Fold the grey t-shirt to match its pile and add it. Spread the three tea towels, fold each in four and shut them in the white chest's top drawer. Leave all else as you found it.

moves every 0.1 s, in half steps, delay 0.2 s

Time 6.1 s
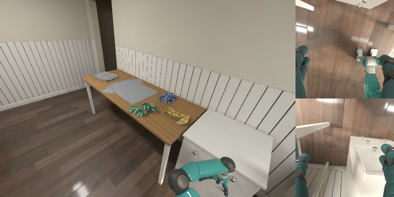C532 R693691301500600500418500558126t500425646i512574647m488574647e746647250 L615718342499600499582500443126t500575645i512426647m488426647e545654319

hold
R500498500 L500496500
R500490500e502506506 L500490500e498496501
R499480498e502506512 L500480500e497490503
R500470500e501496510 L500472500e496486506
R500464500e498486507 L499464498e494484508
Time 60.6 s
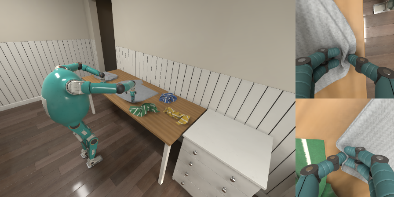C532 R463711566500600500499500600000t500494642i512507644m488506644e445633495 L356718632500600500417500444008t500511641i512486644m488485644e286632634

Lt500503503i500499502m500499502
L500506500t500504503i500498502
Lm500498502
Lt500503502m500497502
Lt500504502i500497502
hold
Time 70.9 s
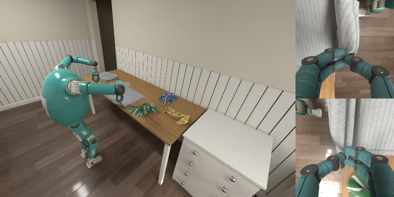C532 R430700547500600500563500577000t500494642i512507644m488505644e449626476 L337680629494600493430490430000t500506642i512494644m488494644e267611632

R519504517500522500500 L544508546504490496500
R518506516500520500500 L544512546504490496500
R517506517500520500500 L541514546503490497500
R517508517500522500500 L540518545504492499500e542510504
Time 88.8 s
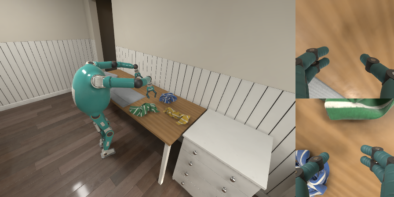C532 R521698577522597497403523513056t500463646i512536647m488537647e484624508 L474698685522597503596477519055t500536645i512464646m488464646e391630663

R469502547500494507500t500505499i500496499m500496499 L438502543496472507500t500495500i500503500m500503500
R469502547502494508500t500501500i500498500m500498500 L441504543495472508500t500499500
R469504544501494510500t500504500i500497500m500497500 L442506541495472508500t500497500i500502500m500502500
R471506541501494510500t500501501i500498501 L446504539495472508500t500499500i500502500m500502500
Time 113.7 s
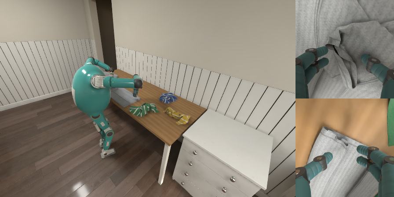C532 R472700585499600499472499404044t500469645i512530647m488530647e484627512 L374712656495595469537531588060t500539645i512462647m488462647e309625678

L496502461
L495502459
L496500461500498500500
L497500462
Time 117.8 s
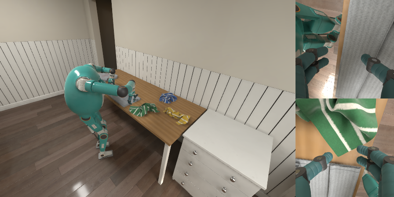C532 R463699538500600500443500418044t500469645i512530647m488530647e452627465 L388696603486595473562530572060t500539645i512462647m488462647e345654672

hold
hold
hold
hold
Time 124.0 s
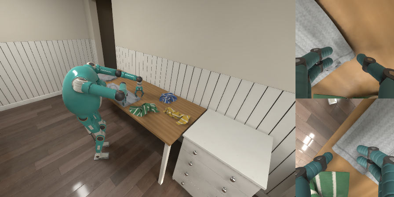C532 R440710552500600500498500600044t500469645i512530647m488530647e448641478 L481710595500600500600500501044t500531646i512470647m488470647e413647625

R500506500 L499508498
R500512500 L497514495
R498516499 L495516495
R500516500 L497516497
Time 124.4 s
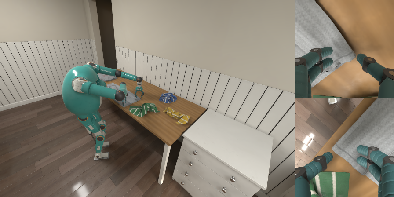C532 R440711552500600500498500600044t500469645i512530647m488530647e447642478 L481712594500600500600500501044t500531646i512470647m488470647e413648625

R500516500 L497516497
R501514498 L497516497
R501508498
hold
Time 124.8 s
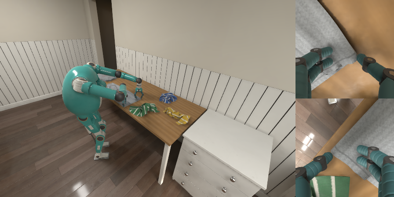C532 R440715552500600500498500600044t500469645i512530647m488530647e447644478 L480715593500600500600500501044t500531646i512470647m488470647e413650624

R500500500 L500500500
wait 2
R500504500 L500502500
R500506500 L500506500
R500506500 L500508500
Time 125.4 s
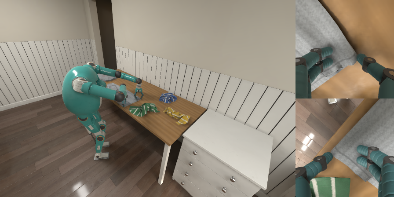C532 R440715552500600500498500600044t500469645i512530647m488530647e447644478 L480715593500600500600500501044t500531646i512470647m488470647e413650624

R500506500 L500506500
R500506500 L500506500
R500506500 L500508500
hold
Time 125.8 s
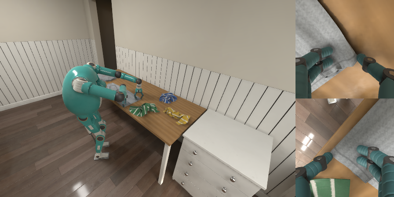C532 R440716552500600500498500600044t500469645i512530647m488530646e447645478 L480716593500600500600500501043t500531646i512470646m488470647e413650624

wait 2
Rt500504499i500498500m500498500 Lt500496499i500502500m500503499
R501506498t500512497i500492498m500492498 Lt500489497i500507499m500508498
Rt500519495i500486497m500486497 Lt500482495i500512497m500513497
Rt500518495i500485497m500485497 Lt500484495i500513497m500513497
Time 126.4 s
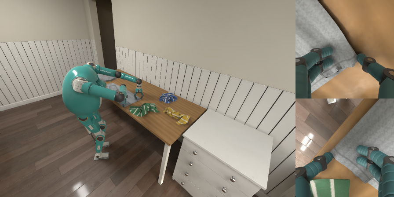C532 R440716552500600501498499600041t500471645i512529646m488528646e447645478 L480717593499600500600501501040t500529645i512471646m488471646e413651624

Rt500516495i500485497m500485497 Lt500484495i500515497m500515497
Rt500507498i500491498m500491498 Lt500492498i500510499m500509499
R501502498t500500501i500496500m500496500 L500502500t500499502i500504501m500504501
R500504500t500496504i500500502m500500502 L500504500t500503504m500500502
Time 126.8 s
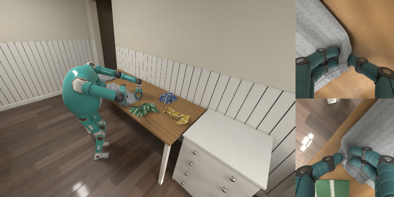C532 R440717552500600500498500600004t500492639i512513643m488513643e447645478 L480717593499600500600501501007t500509640i512485643m488486643e413651624

Rt500495503i500502502m500502502 Lt500504503i500499502m500499502
R500506500t500496503i500503502m500502502 L500506500t500503502
Rt500497502i500503502 L500508500
Rt500497502m500503502 Lt500502501m500498501
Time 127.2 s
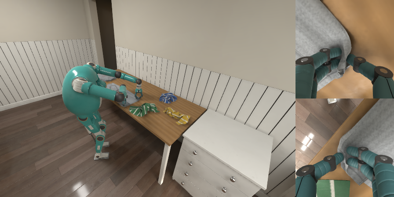C532 R440717552500600500498500600007t500488643i512511644m488511644e446645478 L480717593500600500600500501008t500512643i512487645m488488645e412651624

Rt500497501i500504502m500504502 Lt500503501i500498501
R501506498t500494501i500507502m500506502 Lt500505501i500495502m500495502
Rt500491502i500509503m500509503 Lt500508501i500493502m500492502
Rt500491502i500510503m500510503 Lt500507501i500492502m500491502
R500506500t500493502i500510503m500510503 L500506500i500491502m500490502
R500504500t500494501i500510502m500510502 Li500491502m500490502
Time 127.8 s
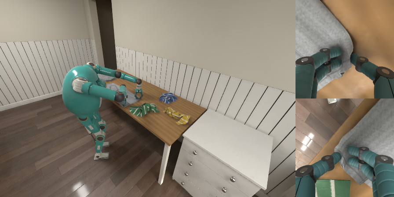C532 R440717552500600500498500600013t500484644i512513644m488513644e447645478 L480717593500600500600500501014t500518645i512486645m488487645e413651624

Rt500495501i500510502m500511502 Li500492502m500491502
Ri500510503m500510503 Li500492502m500491502
Rt500503499i500501501m500501501 Lt500497499i500499501m500498501
R499504502t500513496i500492499m500492499 L498506501t500490497i500506499m500506499
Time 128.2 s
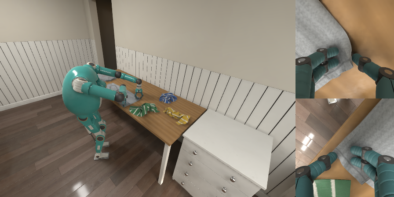C532 R440717552500600500498500600027t500476646i512520645m488520645e447645478 L481717593500600500600500501025t500522645i512480645m488480645e413651624

Rt500522492i500485496m500485496 Lt500482493i500513497m500513497
Rt500522490i500483494m500483494 Lt500481492i500515496m500515496
Rt500519491i500484494m500484494 Lt500481491i500516494m500516494
Rt500508497i500491497m500491497 Lt500489495i500511496m500511496
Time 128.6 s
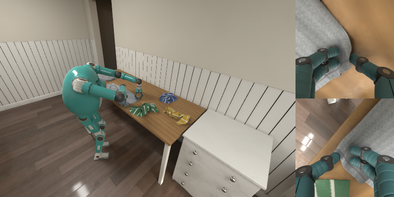C532 R439717552500600500498500600003t500491640i512511644m488511644e447645478 L480717593499600500600501501005t500509641i512487644m488487644e413651624

R500504500t500500502i500498501m500495500 L500504500t500493498i500508498m500508498
Rt500496504i500502502m500497500 L500506500t500496499i500505499m500505499
R500506500t500495504i500503502m500499501 Lt500498500i500503500m500503500
Rt500495504i500504502m500501501 L500508500t500500501i500502500m500501500
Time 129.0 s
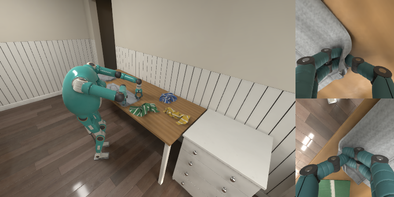C532 R440717552500600500498500600000t500497639i512504642m488507644e447645478 L480717593500600500600500501001t500507641i512489644m488490644e412651624

R501506498t500495504i500504503m500502502 Lt500502502i500500501m500500501
R501508498t500495503i500504503 L500510500t500503502i500499501m500499501
Rt500496502i500504502m500502502 Lt500499500i500502500m500501500
R501508498t500495502i500506502m500504502 L500508500t500496499i500503500m500503500
Rt500495503i500506503 Lt500490495i500507498m500507498
R501506498t500495503i500507504m500504503 Lt500483491i500513495m500513495
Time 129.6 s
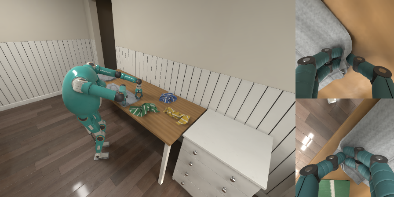C532 R439717552500600500498500600000t500492643i512506644m488507644e446645478 L480717593500600500600500501002t500510643i512490644m488490644e413651624

Rt500501502i500501503m500500502 L500506500t500478487i500518492m500518492
Rt500502501i500499502m500499502 Lt500477486i500518492m500518492
R500506500t500503500i500498501m500498501 Lt500477486i500518492
Rt500504500i500497501m500497501
R501506498i500497501m500496501 Lm500518492
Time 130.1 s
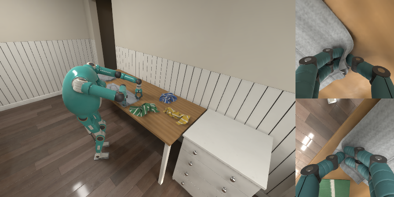C532 R440716552500600500498500600000t500492645i512505646m488507646e447645478 L480717593500600500600500501000t500508643i512491644m488492644e412651624

Rt500504500i500497501m500496500 Lm500518491
Rt500505500i500497500m500495500
Rt500506497i500496498m500494498
Rt500518490i500486493m500485493
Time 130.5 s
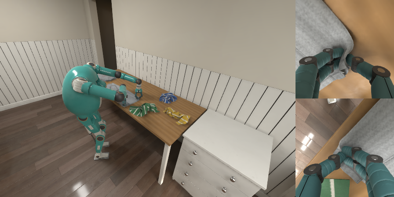C532 R440716552500600500498500600000t500495646i512502647m488505647e447645478 L480717593500600500600500501000t500508643i512491644m488492644e412651624

R501506498t500528481i500478487m500477486 Li500519491
Rt500527481i500477486m500476486
Rm500479487
Ri500478487m500480488 Lt500476485
Rt500522484i500482489
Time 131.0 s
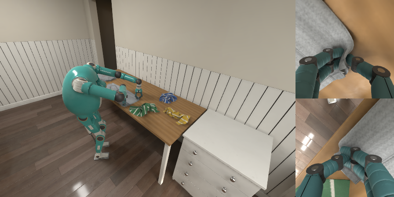C532 R439716552500600500498500600000t500501643i512500645m488499645e447645478 L480717593500600500600500501000t500508643i512492644m488492644e412651624

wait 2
R501498498 L500502500
R500492500 L499496502
R499486502 L499488502
R497480503m500482489 L499480502
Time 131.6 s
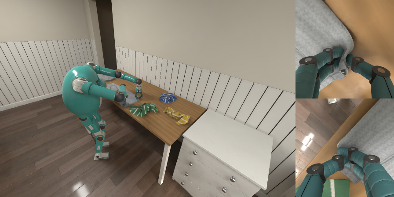C532 R439716552500600500498500600000t500502642i512495643m488499645e447645478 L480717593500600500600500501000t500508643i512492644m488492644e412651624

R497476503 L497476503m500518491
R497478503 L497476503
R498478501 L498478501
R498478501 L498480501
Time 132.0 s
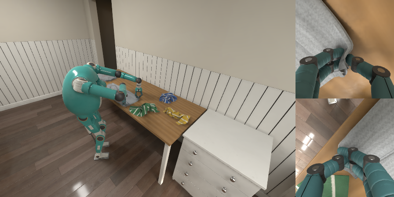C532 R439712553500600500498500600000t500503642i512495643m488497644e447643478 L480713594500600500600500502000t500508643i512492644m488492644e412649626

R498484501 L498484501
R498490501 L498490501
R499496502t500492504i500509504m500507503
L500500500
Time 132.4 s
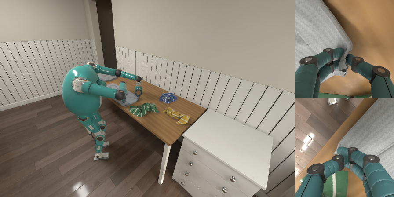C532 R439707553500600500498500600000t500503642i512495643m488497644e448640478 L479708594500600500600500501000t500508643i512492644m488492644e412647628

Rt500493503i500508503
Rt500493502
Ri500506502m500504501
Ri500507502m500505501
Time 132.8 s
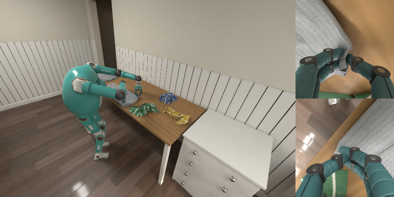C532 R439707553500600500498500600000t500500642i512499644m488501645e448640479 L479708594500600500600500501000t500508643i512492644m488492644e412647628

Rt500494502i500507502m500505501
Rt500494502m500504502 L500504500
Rt500494502m500504502
Rt500494502
hold
Rt500494502
Rt500494501
Rt500493501i500508503m500505502
Rt500489502i500511504m500509502
R501502498498500499500t500483503i500518504m500515503
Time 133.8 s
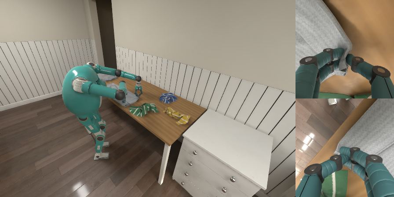C532 R439707553500600500498500600000t500500641i512498644m488501645e448640479 L479708594500600500600500501000t500508643i512492644m488492644e412647628

Rt500482504i500520505m500517504
R501502498498500501500t500481504i500521505m500515503
R501504498496502501500t500491501i500510501m500509500
R501504498t500493501i500508500m500507500
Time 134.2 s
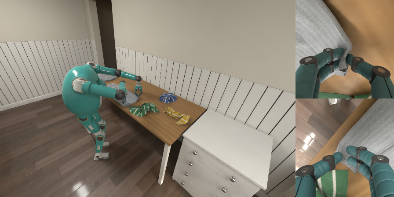C532 R439707553500600499498501600012t500485644i512513647m488514648e448640479 L479708594500600500600500501000t500508643i512492644m488492644e412647628

R502502499496500499500t500497500i500504499m500504499
R503502497t500495500i500505499m500505499
R501504496496500501500t500497500
R501504496496500501500t500495501i500505500m500506500
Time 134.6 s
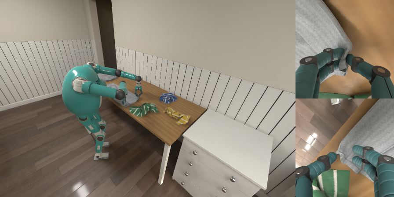C532 R439708552500600496499504600030t500476644i512523647m488522647e448640480 L479708594500600500600500501000t500508643i512492644m488492644e412647628

R501502498496500499500i500504500m500504500
R501502498496500499500t500494501i500506500m500506500
R501502498496500501500t500496500
R501502498t500495500i500505500m500505500
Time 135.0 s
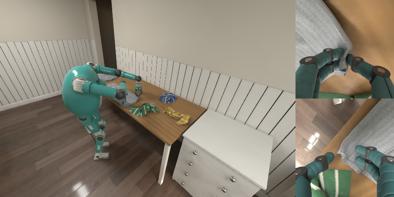C532 R439708551500600493499507600040t500471645i512528647m488528647e448640481 L479708594500600500600500501000t500508643i512492644m488492644e412647628

R502504499498500499500
R502504499498500499500t500497500i500503499m500503499
R500502500498500499500
Rm500502500
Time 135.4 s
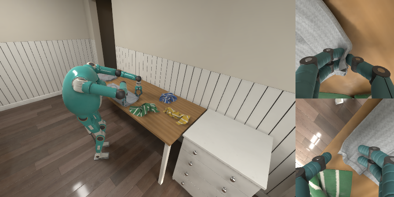C532 R440709551500600491499509600049t500466645i512533647m488532647e448640482 L479708594500600500600500501000t500508643i512492644m488492644e412647628

Ri500501500
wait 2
R501508502
R501516504
R500520506
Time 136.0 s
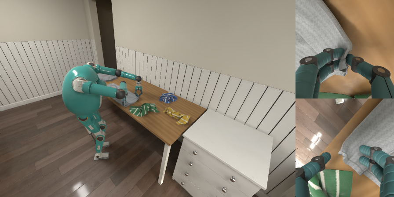C532 R440710551500600490499510600052t500465645i512534646m488534647e448640483 L479708594500600500600500501000t500508643i512492644m488492644e412647628

R500520508
R500520508
R500518506
R501512502
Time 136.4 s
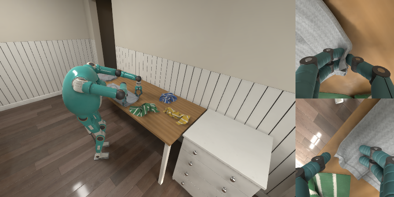C532 R440713553500600490499510600052t500465645i512534646m488534647e447642484 L479708594500600500600500501000t500508643i512492644m488492644e412647628

hold
hold
hold
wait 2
R500504500
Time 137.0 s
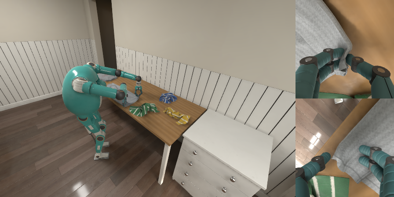C532 R440715553500600491499509600052t500465645i512534646m488534647e447644485 L479708594500600500600500501000t500508643i512492644m488492644e412647628

hold
R500506500
R500506500498500501500
Rm500501500
R501506498i500502501
hold
R501506498
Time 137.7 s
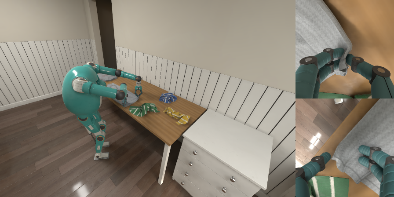C532 R440716553500600490499510600051t500465645i512533646m488533646e447644485 L479708594500600500600500501000t500508643i512492644m488492644e412647628

hold
Rm500502501
Ri500503501
hold
Rt500502500i500499500m500500501
Rt500508499i500494500m500494500
Rt500502500i500498500m500499500
Rt500509498i500492499m500492499
Rt500500501i500499500m500499500
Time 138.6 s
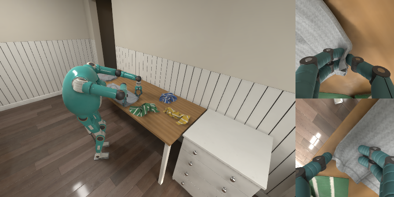C532 R440716554500600491499509600044t500470645i512531646m488531646e447644485 L479708595500600500600500501000t500508643i512492644m488492644e412647628

Rt500510498i500492499m500492499
Rt500519494i500485497m500485497
hold
R501506498t500510497i500490498m500490498
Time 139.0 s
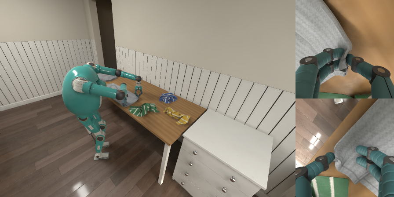C532 R440716553500600490499510600027t500480643i512524645m488524645e447644485 L479708594500600500600500501000t500508643i512492644m488492644e412647628

Rt500500502i500497501m500497501
R500504500t500496504i500500502m500500502
R501504498t500496504i500501502m500502502
R501506498t500497502
R501508498t500498501
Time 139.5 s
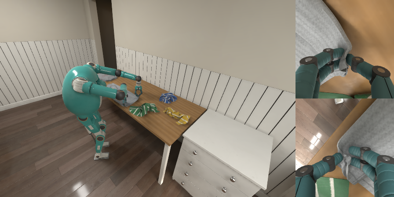C532 R440716553500599490499510599012t500486644i512515645m488516645e447644485 L479708595500600500600500501000t500508643i512492644m488492644e412647628

hold
Rt500498501i500503502m500502502
Rm500503502
R499506498t500495501i500506502m500505502
Rt500493501i500509502m500508502
R501506498t500492501i500509502m500509502
Ri500510502m500510502
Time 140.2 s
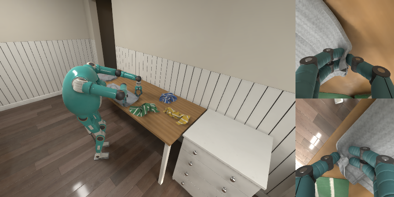C532 R440716553500600490499510599019t500480645i512516645m488516645e447644485 L479708594500600500600500501000t500508643i512492644m488492644e412647628

Ri500511502m500510502
Ri500511502m500510502
Ri500511503m500510503
R499506502t500502500i500504502m500503502
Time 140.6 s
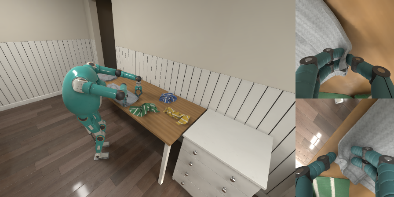C532 R440716553500599490499510599028t500475646i512520645m488520645e447644485 L479708594500600500600500501000t500508643i512492644m488492644e412647628

Rt500508497i500497500m500497500
R499506502t500503499i500501501m500501501
Rt500508498i500496500m500496500
Rt500499501i500502501m500501501
Rt500508498i500495499m500495499
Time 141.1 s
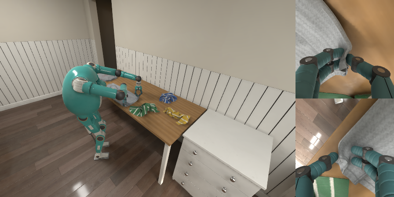C532 R440716553500600490499510600022t500480644i512519645m488519645e447644485 L479708595500600500600500501000t500508643i512492644m488492644e412647628

Rt500518493i500487496m500486496
R499506498t500522489i500483494m500483494
Rt500520489i500482493m500482493
R501504498t500513494i500487496m500487495
